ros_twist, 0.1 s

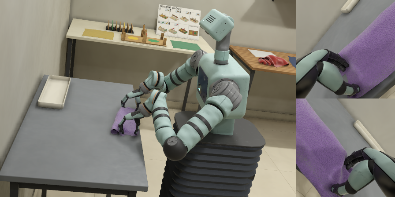R 408 -133 13, 4 0 -100, 100 0 4, 50, tips 12 6 104, 17 70 105, 3 66 105. L 423 107 13, 2 0 -100, -100 0 -2, 45, tips 13 -8 104, 18 -66 105, 3 -65 105. Base. Camera 583 1605 811, -13 -91 -38, -98 8 16

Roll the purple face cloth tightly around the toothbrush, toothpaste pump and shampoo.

right_twist: {linear: {x: -0.013, y: -0.001, z: -0.001}, angular: {x: 0.00, y: 0.00, z: 0.00}}
right_gripper: {position: 0.065}
right_thumb: {thumb_x: 0.000, thumb_y: -0.024, thumb_z: -0.004}
right_index: {index_x: 0.001, index_y: 0.019, index_z: 0.000}
right_middle: {middle_x: 0.000, middle_y: 0.021, middle_z: 0.000}
left_twist: {linear: {x: -0.015, y: 0.000, z: -0.001}, angular: {x: 0.00, y: 0.00, z: 0.00}}
left_gripper: {position: 0.062}
left_thumb: {thumb_x: -0.003, thumb_y: 0.026, thumb_z: -0.006}
left_index: {index_x: 0.000, index_y: -0.023, index_z: 0.000}
left_middle: {middle_x: 0.000, middle_y: -0.036, middle_z: 0.000}
cmd_vel: {linear: {x: 0.000, y: 0.000}, angular: {z: 0.00}}
